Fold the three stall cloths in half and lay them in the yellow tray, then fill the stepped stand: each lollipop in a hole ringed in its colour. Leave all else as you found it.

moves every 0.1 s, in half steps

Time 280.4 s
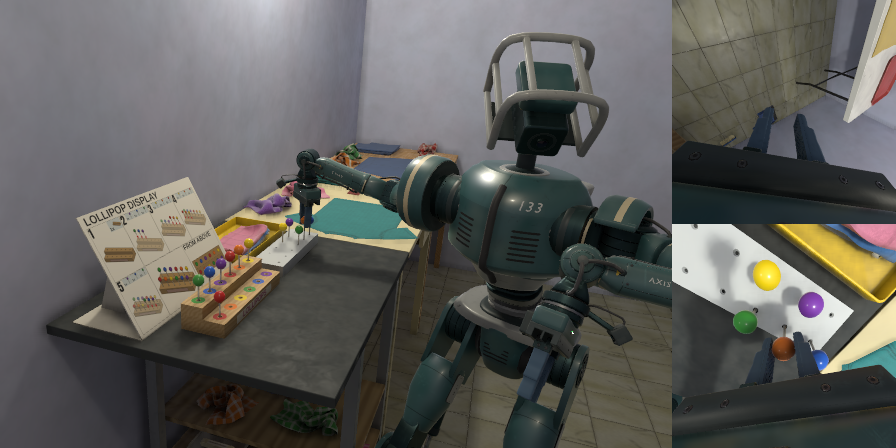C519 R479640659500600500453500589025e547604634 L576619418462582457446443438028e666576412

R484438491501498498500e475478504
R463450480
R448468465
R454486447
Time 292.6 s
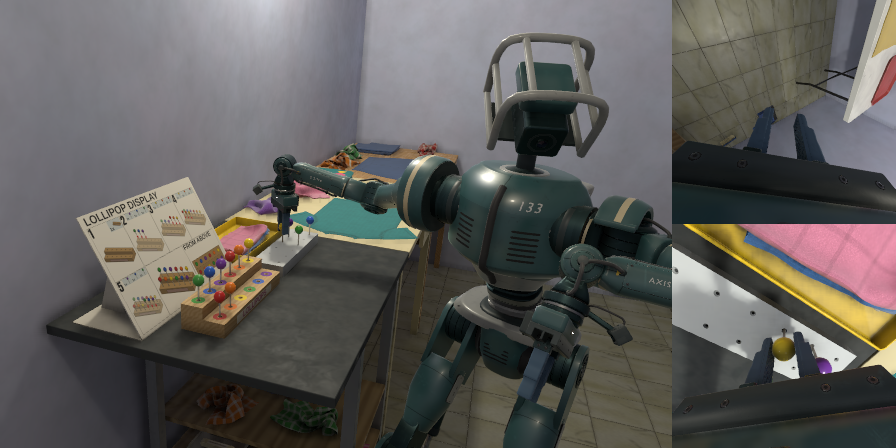C519 R462645651500600500453500589026e532605631 L576619418462582457446443438028e666576412

hold
R500500500500500500496
R500500500500500500505
hold
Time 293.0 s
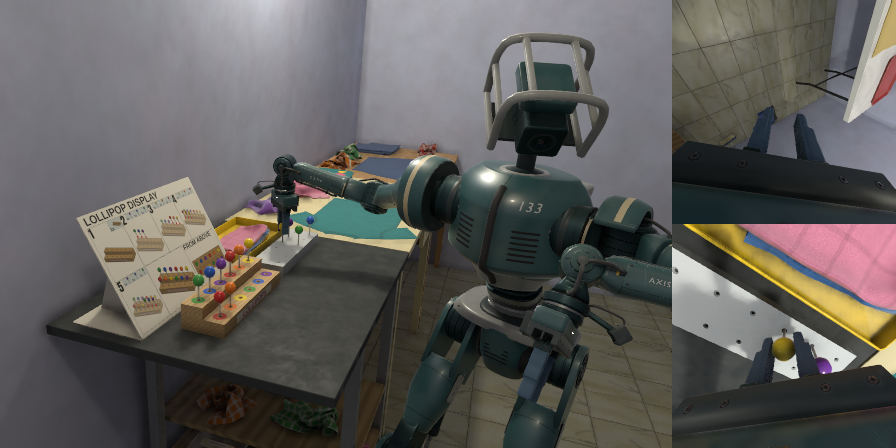C519 R462645651500600500453500589025e532605631 L576619418462582457446443438028e666576412

hold
hold
R500484500
R498464499
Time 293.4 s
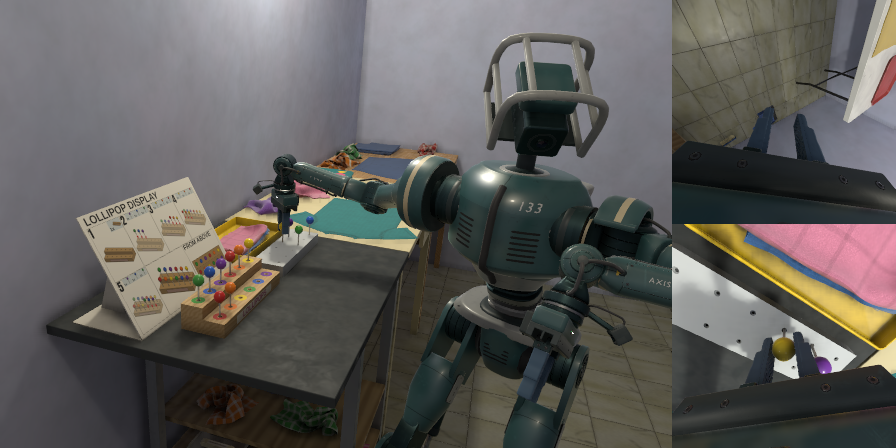C519 R462644651500600500454500589025e532605631 L576619418462582457446443438028e666576412

R499444493
R501436485500498500500
R500454462
R499478436e498514495
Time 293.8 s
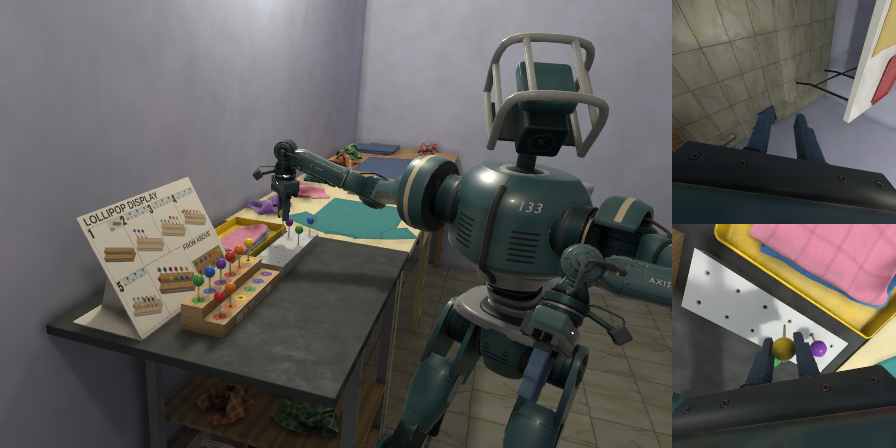C519 R462633647500600500453500588025e531602632 L576619418462582457446443438028e666576412

R498492424
R499496422500500500500
R502500421
R501500423
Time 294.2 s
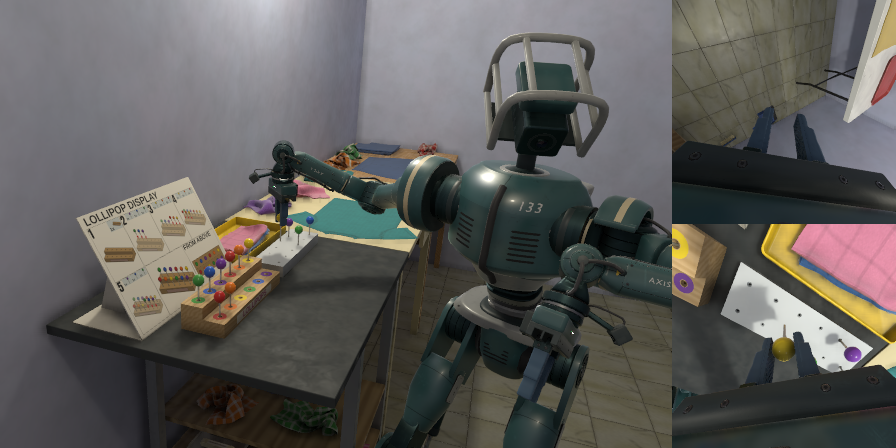C519 R462631630499600501453499588025e531606630 L576619418462582457446443438028e666576412

R499498422
R499498422
R499498422
R497498421e480492496
